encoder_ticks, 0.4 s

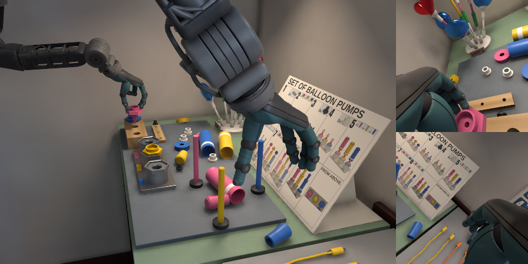R joints -50 125 -3 94 -139 -8 -108, 513 -487 1027, 0 1 -100, 97 25 0, 96, tips 15 -12 123, 21 106 124, 4 106 125, -13 107 122. L joints -25 16 -9 121 -14 -65 43, 376 272 902, 0 0 -100, -92 -39 0, 36, tips 14 -21 124, 24 -71 125, 6 -73 126, -10 -40 59. Torso joints 531. Base. Camera 282 -913 1285, 25 89 -38, 96 -27 -1
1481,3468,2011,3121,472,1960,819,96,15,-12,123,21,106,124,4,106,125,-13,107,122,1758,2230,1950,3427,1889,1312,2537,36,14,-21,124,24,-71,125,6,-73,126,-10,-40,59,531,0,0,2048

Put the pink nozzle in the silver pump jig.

1480,3467,2012,3120,472,1961,818,96,15,-12,123,21,106,124,4,106,125,-13,107,122,1840,2337,1820,3421,2053,1371,2345,21,16,-37,121,23,-63,124,6,-64,123,-10,-42,56,531,0,0,2048
